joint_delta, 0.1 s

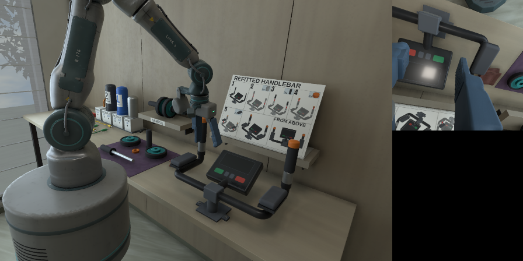R joints 56 9 125 9 42 -40, 286 -336 264, 13 -1 -99, 39 92 5, 74. Torso joints 283. Base. Camera -511 -549 579, 91 26 -32, 29 -96 4

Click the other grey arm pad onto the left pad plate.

R568483484521506422500 B500500500
